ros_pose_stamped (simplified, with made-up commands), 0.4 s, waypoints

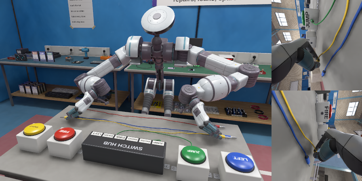R 781 -409 34, 14 -79 -60, 99 12 8, 0, tips 21 44 153, 24 72 155, 9 54 89. L 775 401 39, 8 80 -59, -100 4 -7, 0, tips 20 -44 153, 24 -72 155, 9 -54 88. Camera 1619 204 567, -90 -23 -36, -25 97 0
right_pose: {position: {x: 0.7810, y: -0.4088, z: 0.0345}, orientation: {x: 0.604, y: 0.657, z: -0.271, w: 0.359}}
right_gripper: {position: 0.0000}
right_thumb: {thumb_x: 0.0208, thumb_y: 0.0437, thumb_z: 0.1529}
right_index: {index_x: 0.0241, index_y: 0.0718, index_z: 0.1547}
right_middle: {middle_x: 0.0089, middle_y: 0.0543, middle_z: 0.0890}
left_pose: {position: {x: 0.7746, y: 0.4008, z: 0.0387}, orientation: {x: -0.629, y: 0.633, z: 0.287, w: 0.348}}
left_gripper: {position: 0.0000}
left_thumb: {thumb_x: 0.0204, thumb_y: -0.0438, thumb_z: 0.1529}
left_index: {index_x: 0.0241, index_y: -0.0719, index_z: 0.1549}
left_middle: {middle_x: 0.0087, middle_y: -0.0543, middle_z: 0.0881}

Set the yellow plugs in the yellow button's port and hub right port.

right_pose: {position: {x: 0.7934, y: -0.4152, z: 0.0711}, orientation: {x: 0.510, y: 0.732, z: -0.222, w: 0.393}}
right_thumb: {thumb_x: 0.0222, thumb_y: 0.0550, thumb_z: 0.1489}
right_index: {index_x: 0.0261, index_y: 0.0612, index_z: 0.1508}
right_middle: {middle_x: 0.0089, middle_y: 0.0544, middle_z: 0.0828}
left_pose: {position: {x: 0.7880, y: 0.3214, z: 0.0776}, orientation: {x: -0.526, y: 0.716, z: 0.248, w: 0.387}}
left_gripper: {position: 0.0002}
left_thumb: {thumb_x: 0.0217, thumb_y: -0.0499, thumb_z: 0.1512}
left_index: {index_x: 0.0253, index_y: -0.0658, index_z: 0.1532}
left_middle: {middle_x: 0.0087, middle_y: -0.0544, middle_z: 0.0813}
